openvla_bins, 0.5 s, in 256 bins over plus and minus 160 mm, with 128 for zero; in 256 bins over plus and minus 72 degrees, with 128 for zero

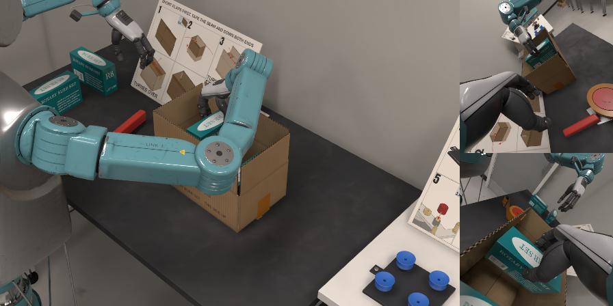R -35 -79 1667, 0 77 64, -73 -44 53, 44, tips 15 16 125, 21 75 125, 4 75 126. L -261 -247 1802, 1 76 65, -90 -27 33, 57, tips 15 -11 125, 21 -82 126, 4 -83 125. Base. Camera 1984, 0 -77 -64

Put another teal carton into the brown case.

117 165 172 128 128 128 78 129 130 127 128 127 128 128 127 128 128 128 128 128 128 128 151 128 128 128 128 128 128 128 128 128 128 128 128
